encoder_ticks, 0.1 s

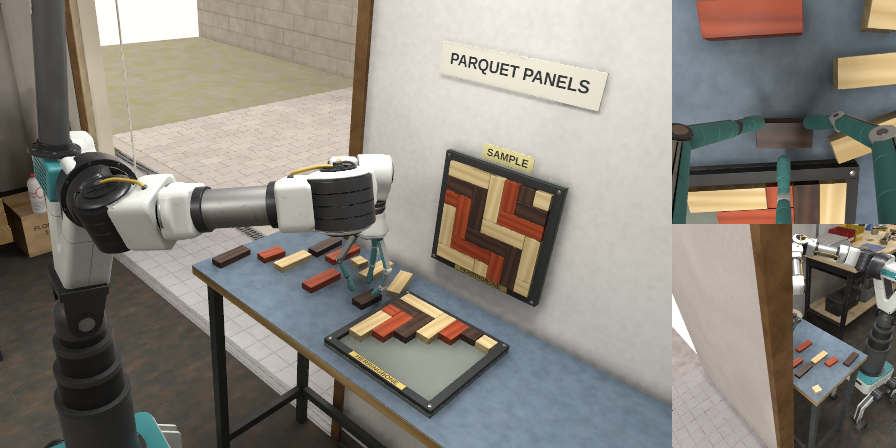R joints 115 48 -117 110 97 -74 81, 592 -238 43, 0 0 -100, 92 -40 0, 48, tips 0 -30 200, 26 16 200, -26 15 200. Torso joints 266. Base. Camera -162 -1114 797, 53 71 -46, 81 -58 5
3361,2598,717,3299,3155,1206,2974,48,0,-30,200,26,16,200,-26,15,200,266,0,0,2048

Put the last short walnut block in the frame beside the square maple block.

3342,2596,711,3296,3139,1222,2977,56,0,-34,200,30,18,200,-29,17,200,266,0,0,2048
